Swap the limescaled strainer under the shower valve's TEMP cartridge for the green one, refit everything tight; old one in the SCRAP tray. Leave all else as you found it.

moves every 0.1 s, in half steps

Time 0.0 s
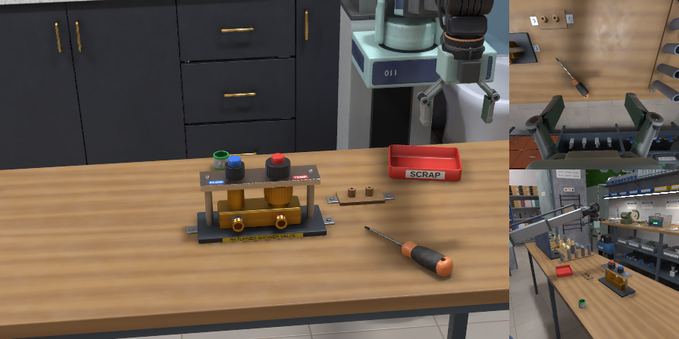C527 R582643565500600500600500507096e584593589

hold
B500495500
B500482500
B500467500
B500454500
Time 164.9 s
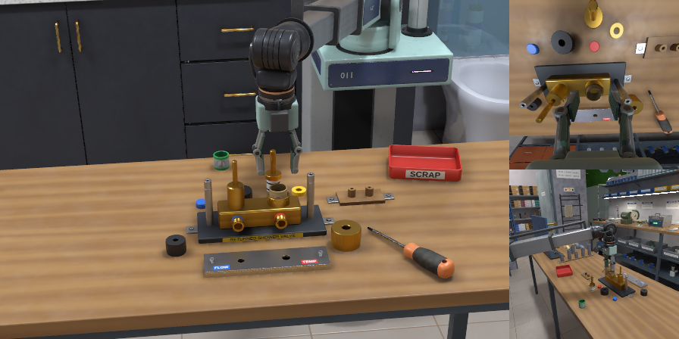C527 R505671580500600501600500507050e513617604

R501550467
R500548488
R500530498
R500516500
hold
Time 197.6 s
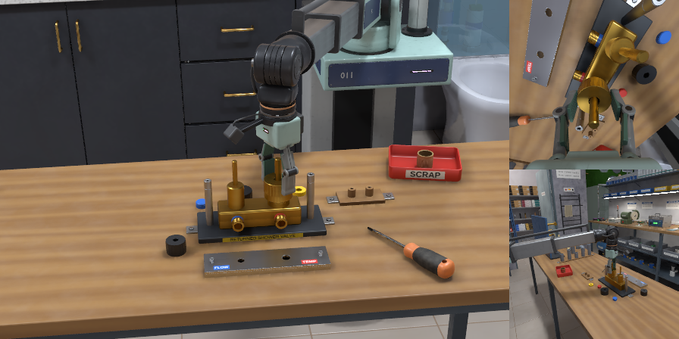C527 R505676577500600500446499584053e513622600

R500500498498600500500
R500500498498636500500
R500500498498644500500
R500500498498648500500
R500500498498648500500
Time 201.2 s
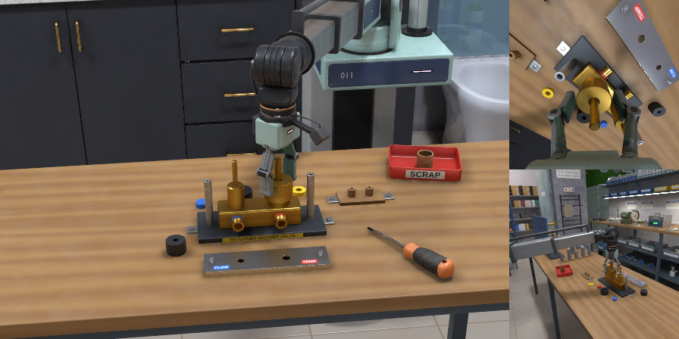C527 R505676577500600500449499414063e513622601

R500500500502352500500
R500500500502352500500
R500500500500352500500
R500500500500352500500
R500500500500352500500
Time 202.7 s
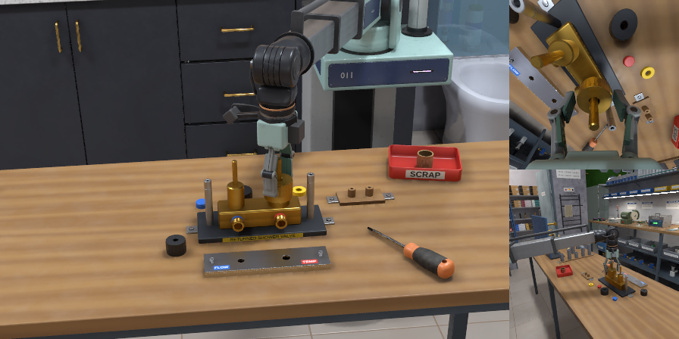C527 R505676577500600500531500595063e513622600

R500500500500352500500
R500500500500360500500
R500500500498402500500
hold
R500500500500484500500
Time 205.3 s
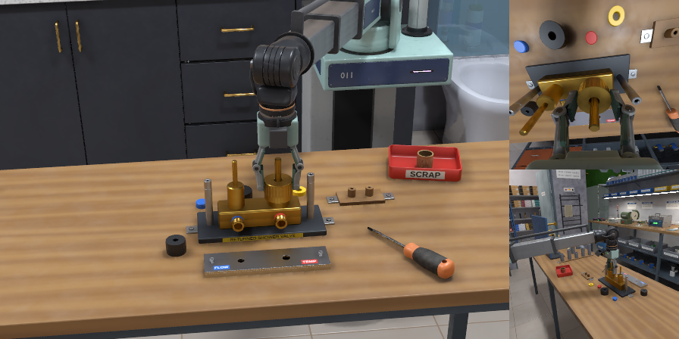C527 R505676577500600500599500489053e513622601

R500500500500648500500
R500500500500648500500
R500500500500648500500
R500500500500648500500
R500500500500648500500
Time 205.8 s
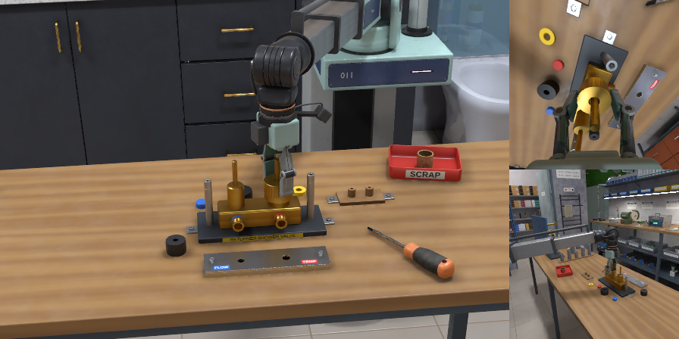C527 R505676577500600500533500406053e513622601

R500500500500648500500
R500500500500648500500
R500500500500648500500
R500500500500648500500
R500500500500640500500
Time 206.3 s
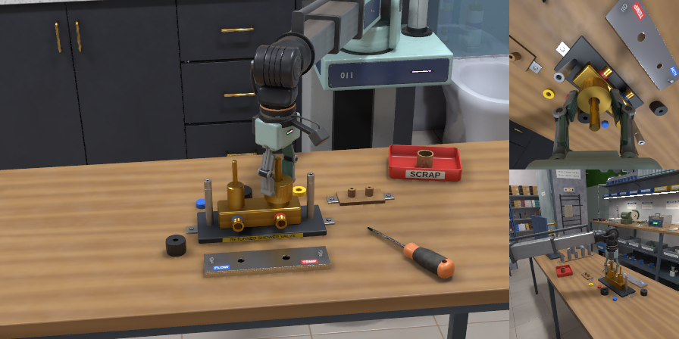C527 R505676577500600500430500429053e513623601

R500500500500600500500
hold
hold
hold
hold
R500500500500500500510
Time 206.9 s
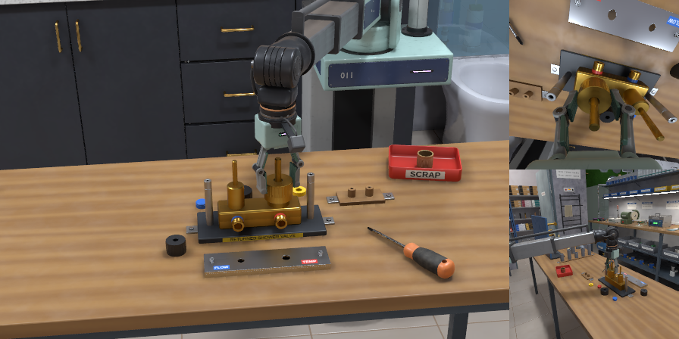C527 R505676577500600500406500465053e513623600

hold
hold
hold
R500500500500492500500
R500500500500450500500
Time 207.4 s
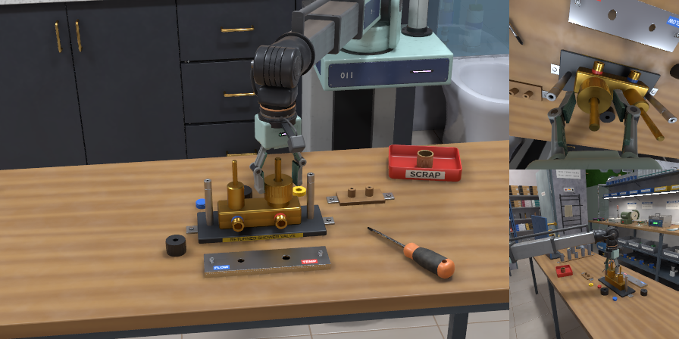C527 R505676577500600500407500464063e513623600

R500500500500404500500
R500500500500370500500
R500500500500356500500
R500500500500352500500
R500500500500352500500
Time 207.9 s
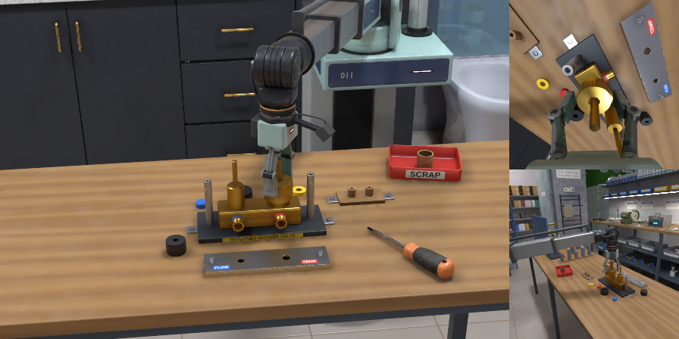C527 R505676577500600500469500405063e513623601

R500500500500352500500
R500500500500352500500
R500500500500352500500
R500500500500352500500
R500500500500352500500
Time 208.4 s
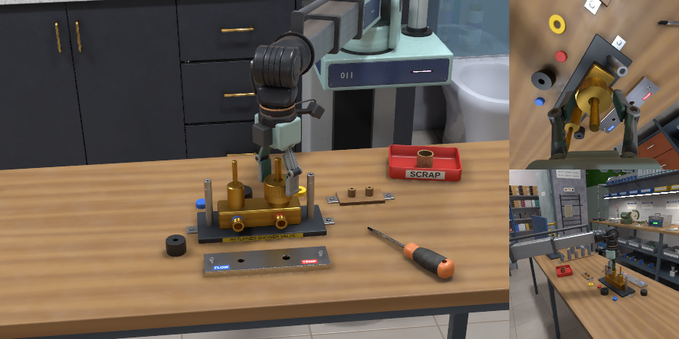C527 R505676577500600499572500431063e513623601

R500500500500352502500
R500500500500352502500
R500500500500352502500
R500500500500352500500
R500500500500352500500
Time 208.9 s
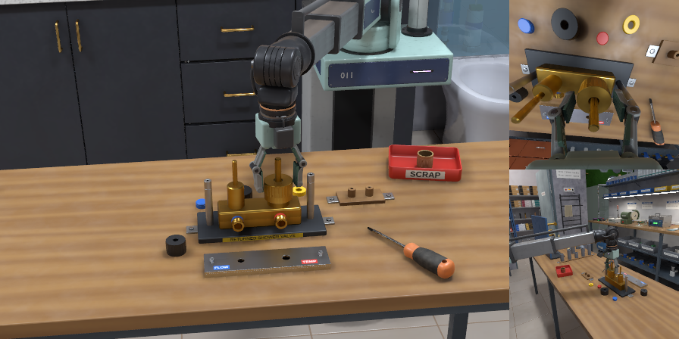C527 R505676577500600500594500535063e513623601

R500500500500352500500
R500500500500352500500
R500500500500352500500
R500500500500352502500
R500500500500352502500
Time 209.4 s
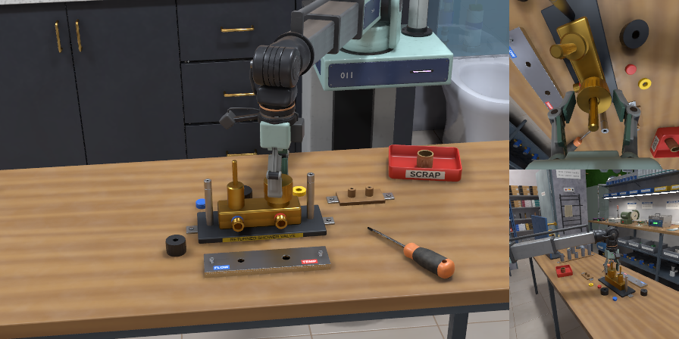C527 R505676577500600500509500600063e513623601

R500500500500362500500
R500500500500402500500
hold
R500500500500484500500
hold
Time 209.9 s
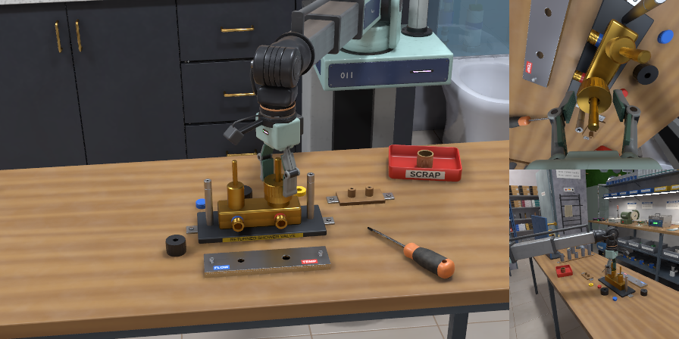C527 R505676577500600500447500585063e513623601

hold
R500500500500500500482
hold
hold
hold
hold
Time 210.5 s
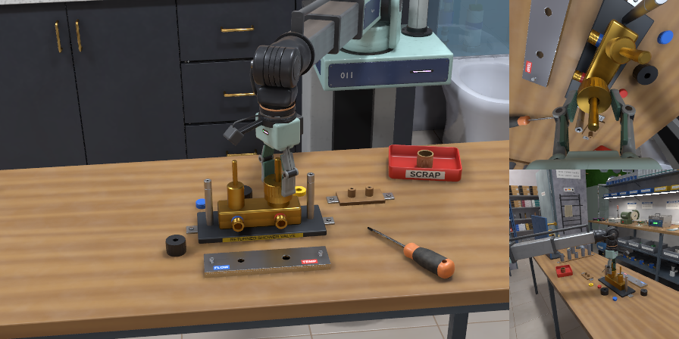C527 R505676577500600500446500584053e513623601

hold
R500500500500508500500
R500500500500550500500
R500500500500598500500
R500500500500632500500
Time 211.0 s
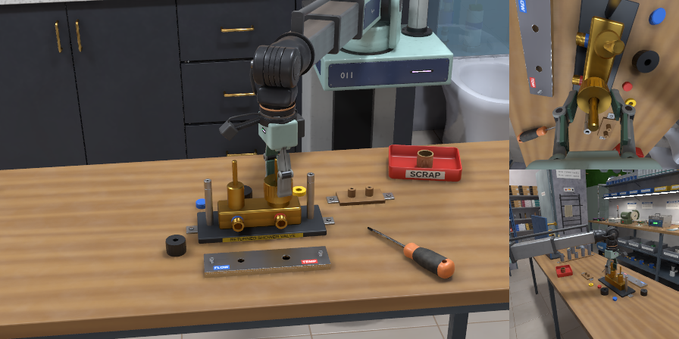C527 R505676577500600500470500595053e513623600

R500500500500644500500
R500500500500646500500
R500500500500648500500
R500500500500648500500
R500500500500648500500
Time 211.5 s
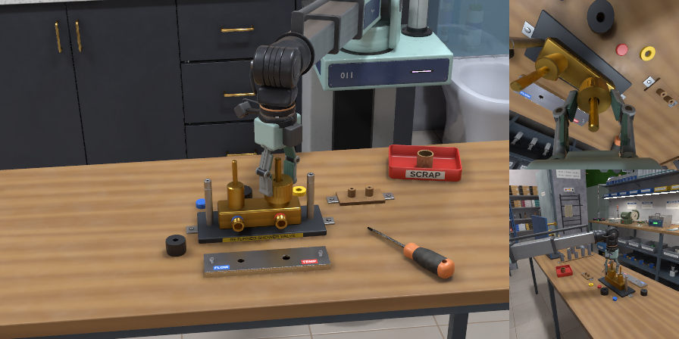C527 R505676577500600500578500562053e513623600

R500500500500648500500
R500500500500648500500
R500500500500648500500
R500500500500648500500
R500500500500648500500
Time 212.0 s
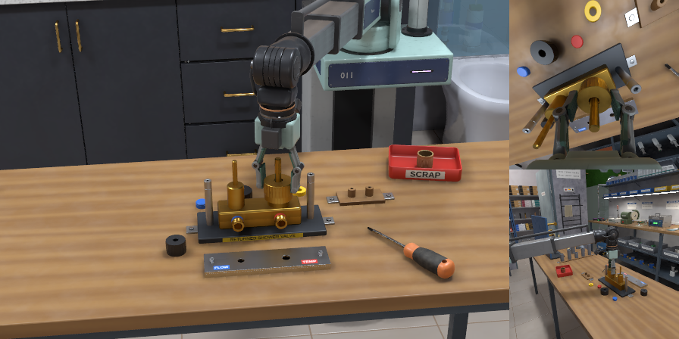C527 R505676577500600500594500467053e513623600

R500500500500648500500
R500500500500648500500
R500500500500648500500
R500500500500648500500
R500500500500648500500
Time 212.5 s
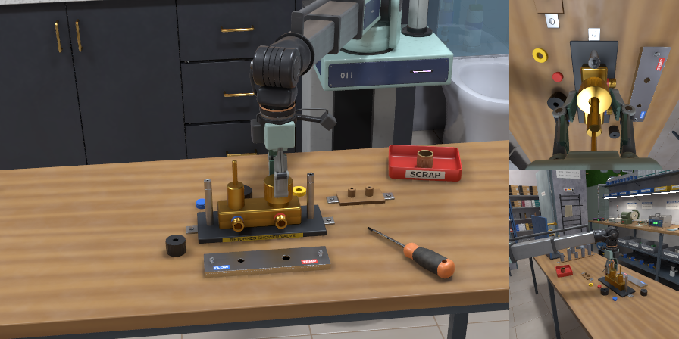C527 R505676577500600500500500400053e513623601

R500500500500648500500
R500500500500648500500
R500500500500648500500
R500500500500640500500
R500500500500600500500
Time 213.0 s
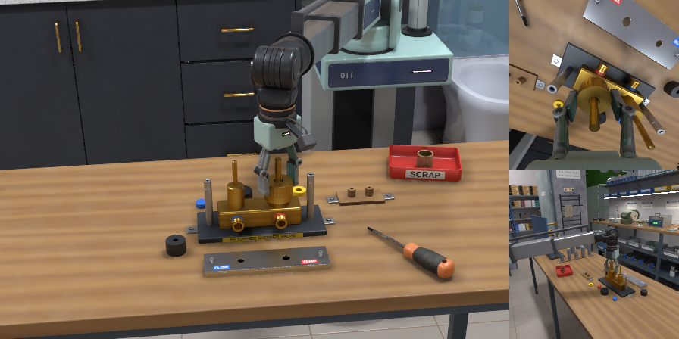C527 R505677577500600500412500453053e513623601

R500500500500552500500
hold
hold
hold
R500500500500500500510
hold
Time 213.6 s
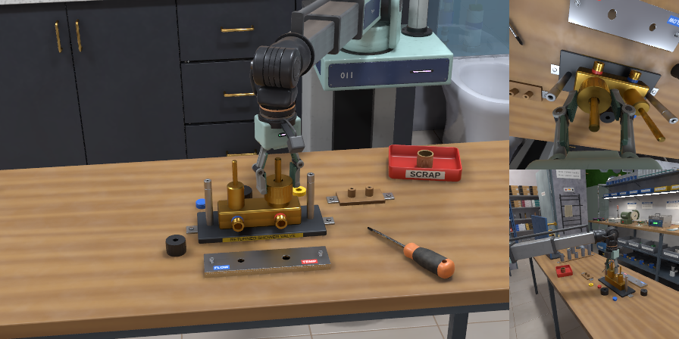C527 R505677577500600500406500466053e513623601

hold
hold
R500500500500492500500
R500500500500450500500
R500500500500402500500
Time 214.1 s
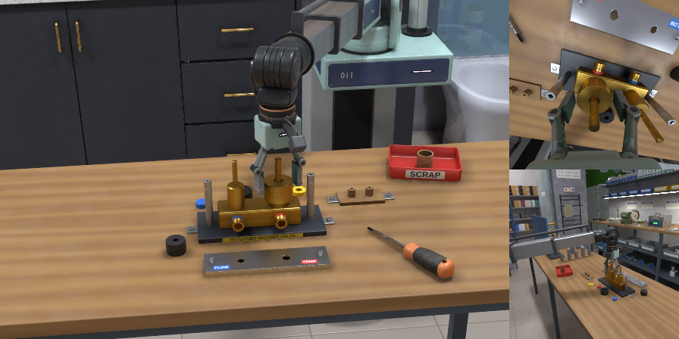C527 R505677577500600500409500458063e513623601

R500500500500368500500
R500500500500356500500
R500500500500354500500
R500500500500352500500
R500500500500352500500
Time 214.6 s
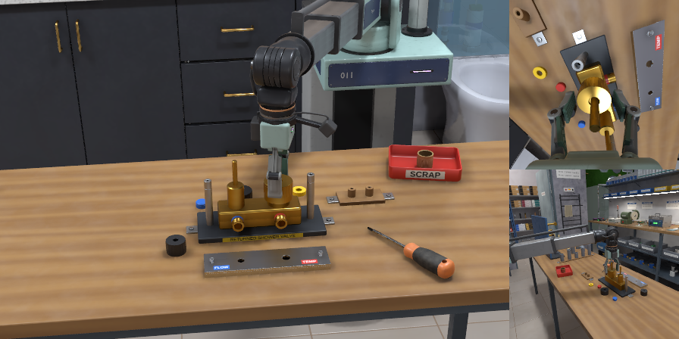C527 R505677577500600500480500402063e513623601

R500500500500352500500
R500500500500352500500
R500500500500352500500
R500500500500352500500
R500500500500352500500
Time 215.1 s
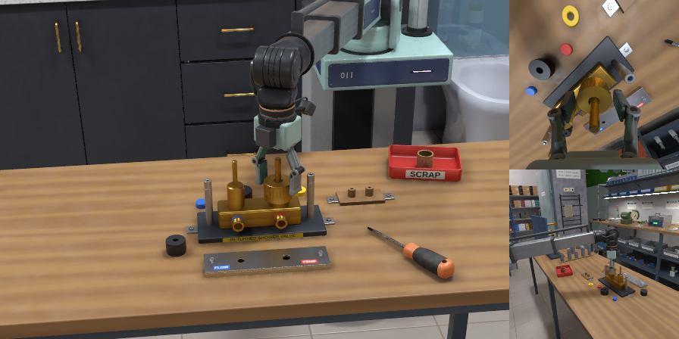C527 R505677577500600500580500440063e513623601

R500500500500352500500
R500500500500352500500
R500500500500352500500
R500500500500352500500
R500500500500352500500
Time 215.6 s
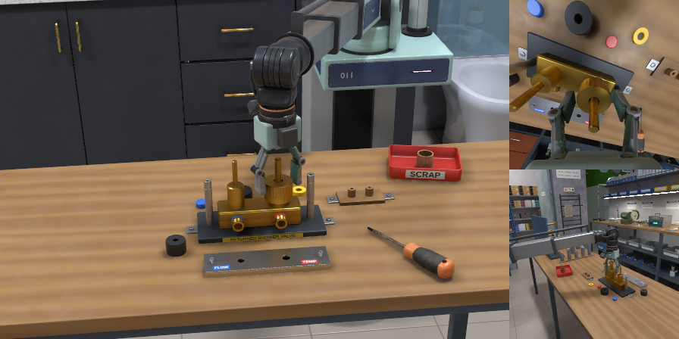C527 R505677577500600500589500545063e513623600

R500500500500352500500
R500500500500352500500
R500500500498352500500
R500500500498352500500
R500500500500362500500
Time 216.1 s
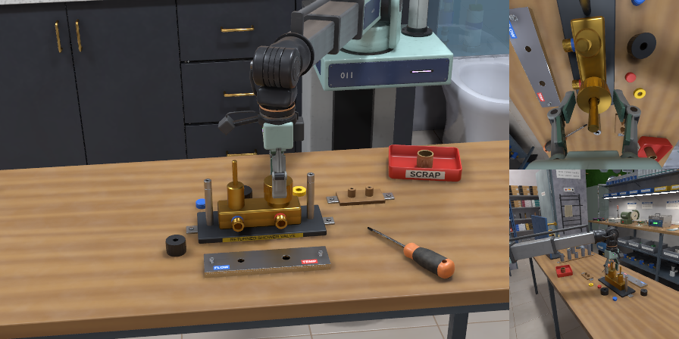C527 R505677577500600500487500599063e513623601

R500500500500402500500
hold
hold
hold
hold
R500500500500500500482
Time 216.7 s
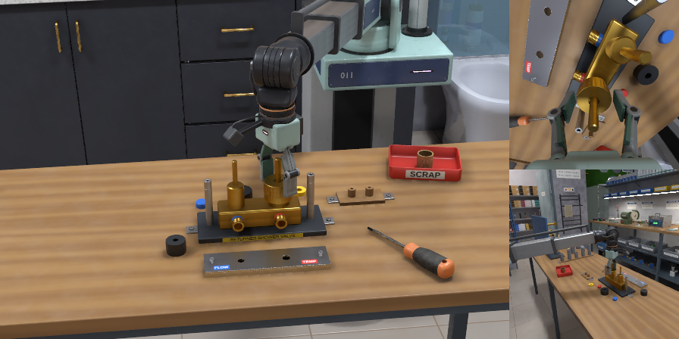C527 R505677577500600500447500585063e513623601

hold
hold
hold
R500500500500508500500
R500500500500550500500
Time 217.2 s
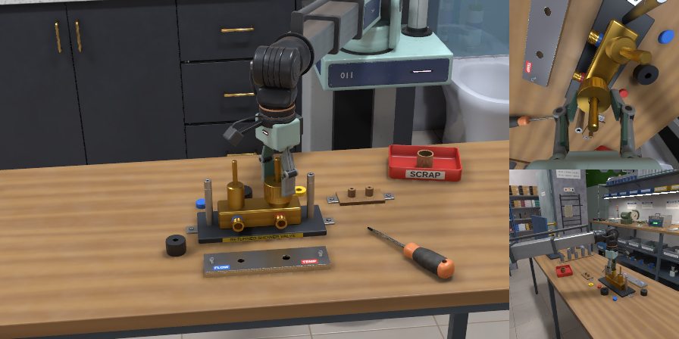C527 R505677577500600500447500585053e513623601

R500500500500596500490
R500500500500630500500
R500500500500644500500
R500500500500648500500
R500500500500648500500
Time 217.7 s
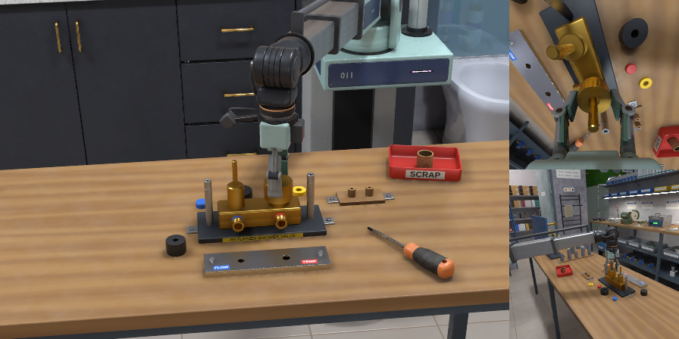C527 R505677577500600500533500594053e513623601

R500500500500648500500
R500500500500648500500
R500500500500648500500
R500500500500648500500
R500500500500648500500
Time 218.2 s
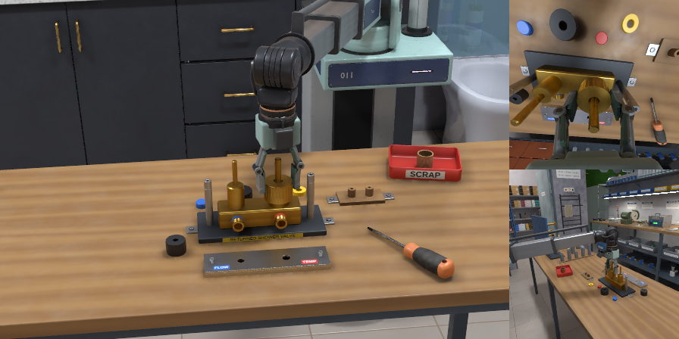C527 R505677577500600500599500511053e513623601

R500500500500648500500
R500500500500648500500
R500500500500648500500
R500500500500648500500
R500500500500648500500
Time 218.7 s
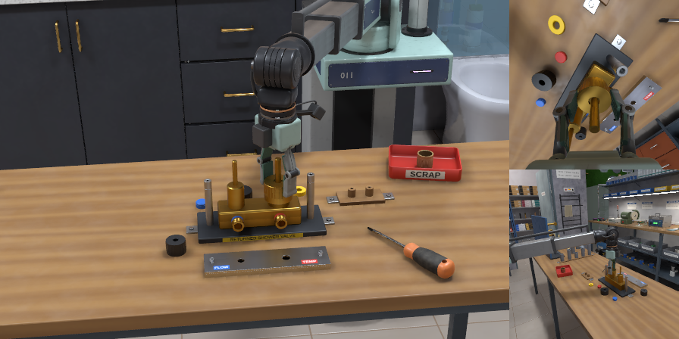C527 R505677577500600500553500416053e513623600

R500500500500648500500
R500500500500644500500
R500500500500624500500
R500500500500600500500
R500500500500584500500
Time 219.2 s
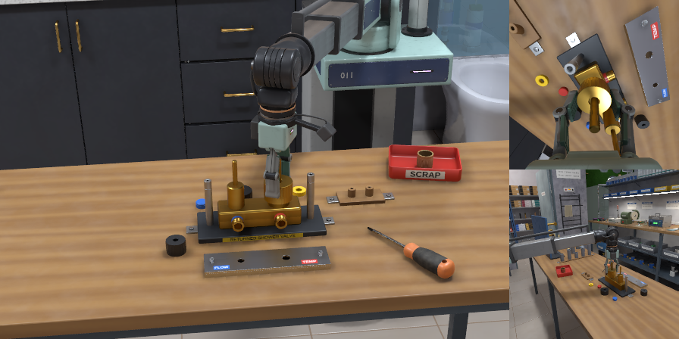C527 R505677577500600500465500406053e513623600

R500500500500578500500
R500500500500578500500
R500500500500580500500
R500500500500578500500
R500500500498572500500
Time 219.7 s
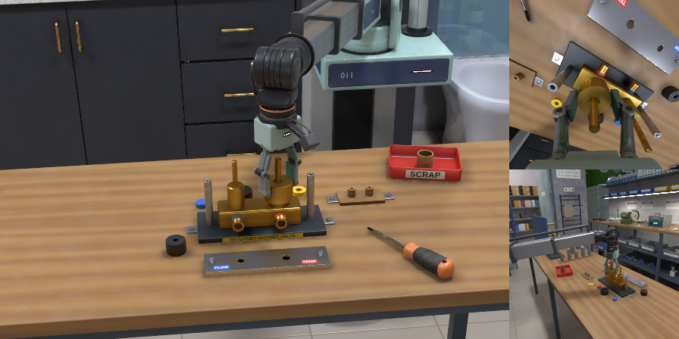C527 R505677577500600500417500444054e513623600

R500500500500554500500
R500500500500530500500
hold
hold
hold
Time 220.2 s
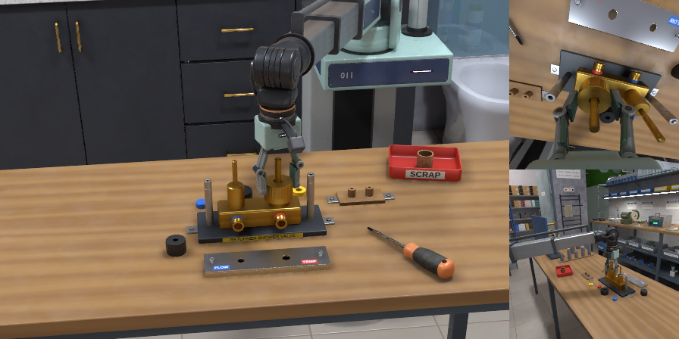C527 R505677577500600500406500465053e513623600

R500500500500526500500
R500500500500552500500
R500500500500570500500
R500500500500574500500
R500500502500554500500
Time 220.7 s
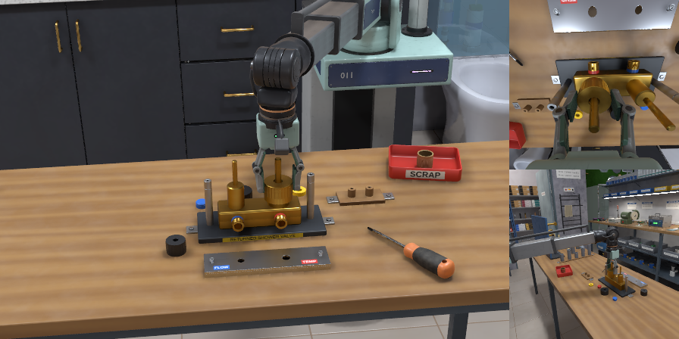C527 R505677577500600500400500497054e513623600

hold
R500500500500510500500
hold
hold
R500500500500504500513
hold
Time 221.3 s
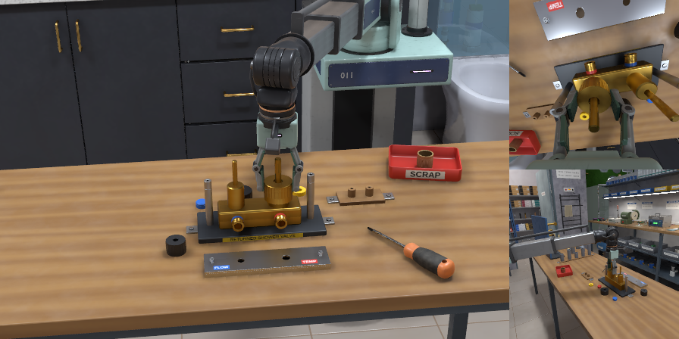C527 R505677577500600500400500509054e513623600

hold
hold
hold
hold
R500476500500496500500
R500452500500488500500
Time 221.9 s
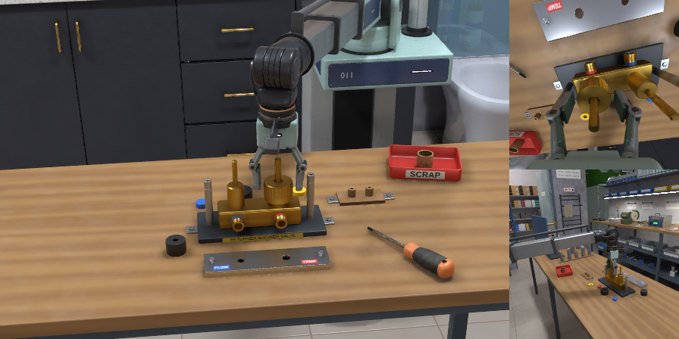C527 R505676577500600500400500510066e513622600

R503430504500456500500
R503424508500422500500
R507428517500396500500
R511436529500388500480
R517452546500386500500
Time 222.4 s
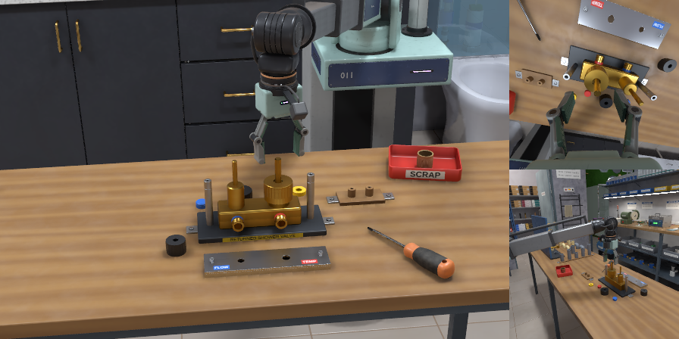C527 R506661580500600500410500456065e514609603

R524468561500386500500
R528488573500384500500
R528504577500384500500
R528520575500384500500
R525532567500386500500
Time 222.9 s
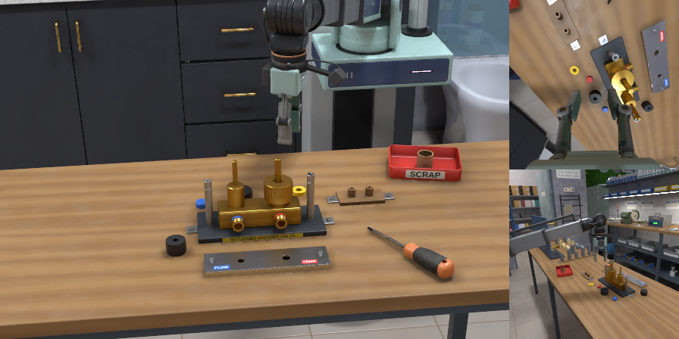C527 R512658595500600500477500403046e520607618

R521544557500386500500
R518552548500384500500
R514558538502384500500
R513560528502384500500
R509564521500386500500
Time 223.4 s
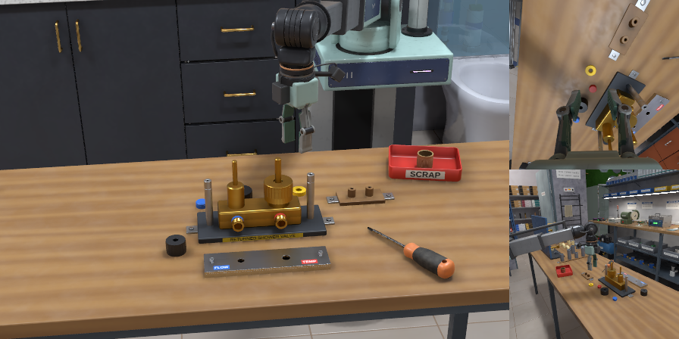C527 R516669605500600500560500420046e523617628

R507568517500386500500
R504572514500386500500
R504574510500392500500
R501566506500410500500
R501552504500432500500
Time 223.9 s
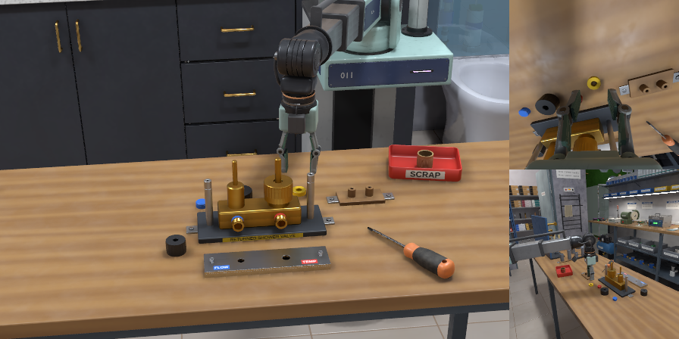C527 R517685608500600500599500489046e524630631

R500530502500460500500
hold
hold
hold
hold
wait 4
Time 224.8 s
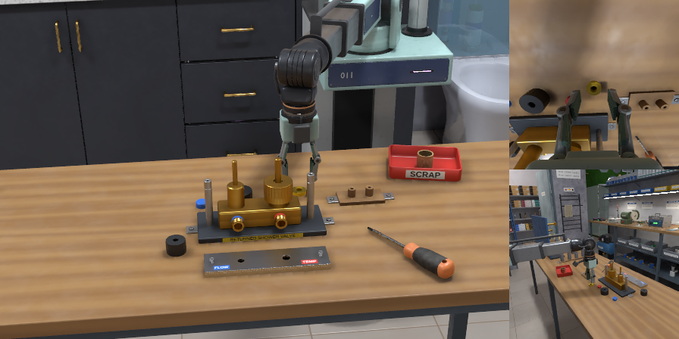C527 R517689608500600500600500506046e524634631

R500516498
R500530498
R500538498
R500536500
R500524500
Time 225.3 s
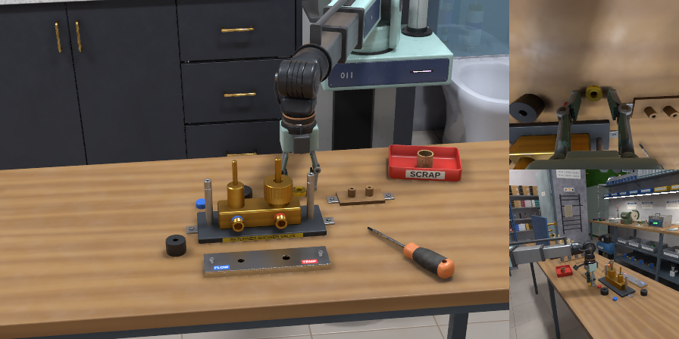C527 R517695608500600500600500506046e524638631

hold
R500502500
R500500500500498500479
hold
hold
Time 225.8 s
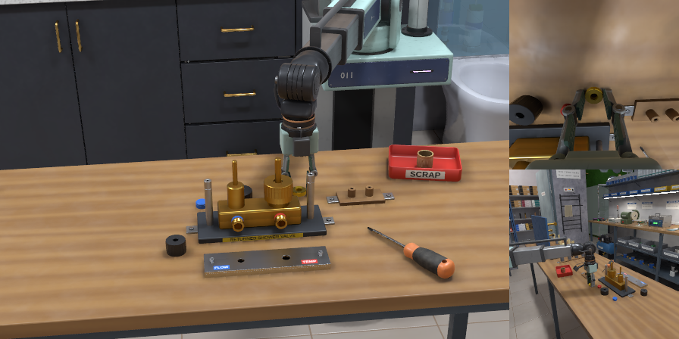C527 R517696608500600500600500507029e524640631

hold
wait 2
R500474500
R500446498
R497412492
R496392486
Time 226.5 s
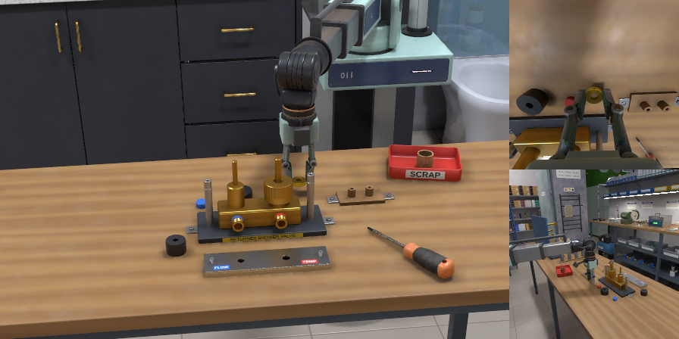C527 R517688607500600500600500507029e524633631

R490382475
R486382464
R479392445
R472404427
R466424410
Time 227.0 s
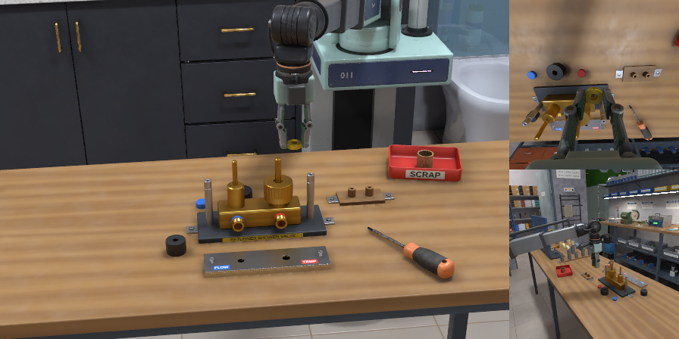C527 R513663598500600500600500507029e521612621

R462444399
R462466401
R468484414
R477504441
R487516466
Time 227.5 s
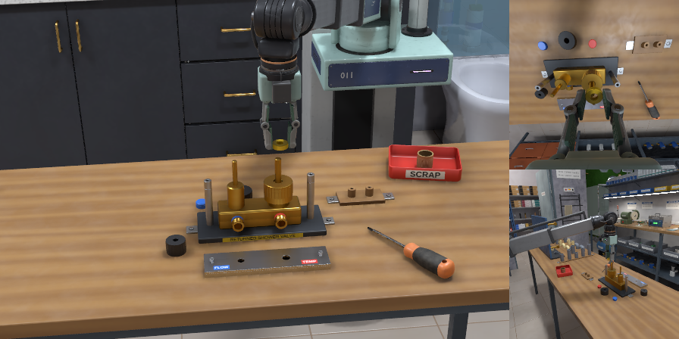C527 R506656579500600501600499507029e513604601

R494518485
hold
hold
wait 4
R500502500
R500506500
